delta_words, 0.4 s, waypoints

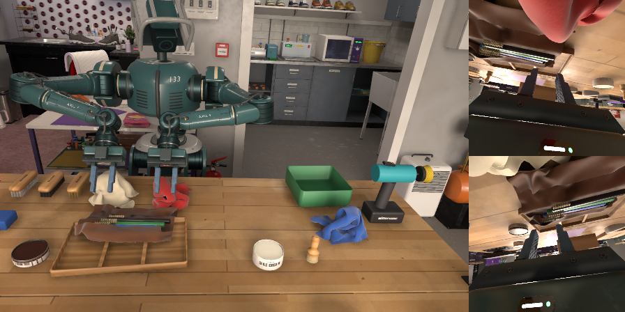R -354 497 795, 5 75 -66, 100 1 8, 36. L -175 502 813, 3 75 -66, 100 0 5, 36. Base. Camera 604, 2 43 90, 100 -6 0

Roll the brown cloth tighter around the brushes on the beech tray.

R left 5 down 19 near 46 tipaway 13 cw 1 tipleft 1 L left 20 down 17 near 51 tipaway 13 tipleft 1 B500500500
